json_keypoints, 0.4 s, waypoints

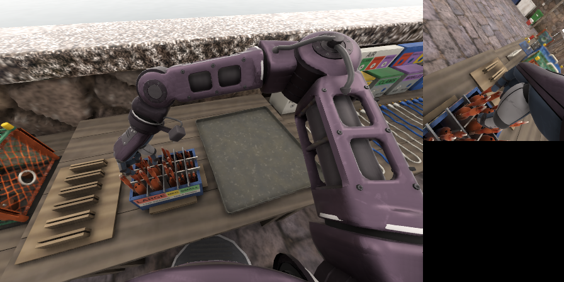R 307 161 208, 0 0 -100, -49 87 0, 27, tips 12 12 105, 12 67 105, 5 36 62, -8 34 55, -18 33 48. Base. Head -1 50. Camera 128 -3 515, 64 -2 -77, -3 -100 0
{"arm": {"points": [306.6, 160.9, 327.8, 318.2, 140.4, 207.9, 295.4, 181.3, 207.8], "thumb": [12.1, 12.1, 104.5], "index": [12.4, 66.7, 105.4], "middle": [5.0, 36.4, 62.4], "ring": [-8.0, 33.7, 54.9], "little": [-18.2, 33.1, 48.0]}, "base": [0.0, 0.0, 0.000], "head": [-0.026, 0.872]}

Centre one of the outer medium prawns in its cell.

{"arm": {"points": [313.9, 164.9, 359.5, 325.6, 144.2, 239.6, 302.6, 185.3, 239.5], "thumb": [12.2, 11.5, 104.6], "index": [12.4, 67.1, 105.4], "middle": [5.0, 36.4, 62.6], "ring": [-8.0, 33.7, 55.1], "little": [-17.2, 33.1, 50.5]}, "base": [-0.2, 0.1, 0.000]}
